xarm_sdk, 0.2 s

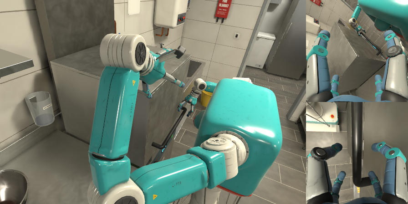R 291 -370 199, 24 26 -93, 73 -68 0, 80, tips 0 -47 123, 46 0 123, 0 46 123, -46 0 123. L 270 229 708, -3 -85 -52, -98 11 -13, 126, tips 0 73 123, 73 0 123, 0 -73 123, -73 0 123. Camera 84 703 936, 33 -77 -54, -90 -44 8
right.set_servo_cartesian([290.6, -370.1, 199.4, 180.0, -20.8, 47.0])
right.set_gripper_position(538)
right.move_thumb(0.0, -46.8, 123.3)
right.move_index(46.4, 0.0, 123.1)
right.move_middle(0.0, 46.4, 123.1)
right.move_ring(-46.4, 0.0, 123.1)
left.set_servo_cartesian([270.0, 228.7, 708.4, -165.6, -57.6, -108.8])
left.set_gripper_position(850)
left.move_thumb(0.0, 72.7, 123.1)
left.move_index(72.8, 0.0, 123.1)
left.move_middle(0.0, -72.8, 123.1)
left.move_ring(-72.8, 0.0, 123.1)

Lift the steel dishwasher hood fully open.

right.set_servo_cartesian([291.6, -369.4, 198.3, 180.0, -20.8, 47.0])
right.set_gripper_position(529)
right.move_thumb(0.0, -46.7, 122.5)
right.move_index(46.2, 0.0, 122.9)
right.move_middle(0.0, 46.2, 122.9)
right.move_ring(-45.4, 0.0, 123.1)
left.set_servo_cartesian([270.0, 228.6, 708.3, -165.5, -57.6, -108.8])
